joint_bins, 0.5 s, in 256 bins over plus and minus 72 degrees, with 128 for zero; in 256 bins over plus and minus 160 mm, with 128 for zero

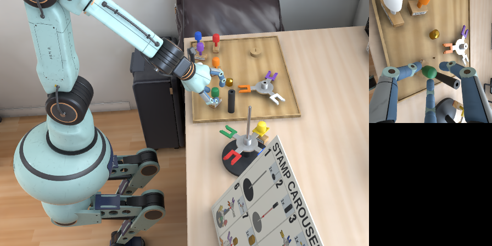R joints 16 -13 134 60 26 -23, 433 -23 810, 55 19 -81, 66 -69 29, 42, tips 0 -29 146, 25 15 147, -25 14 147. Torso joints 10. Base. Camera 252 -887 1644, 6 67 -74, 98 -17 -7

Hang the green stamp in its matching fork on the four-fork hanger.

128 128 128 128 128 128 38 128 136 128 120 123 128 136 124 127 128 128 128 128
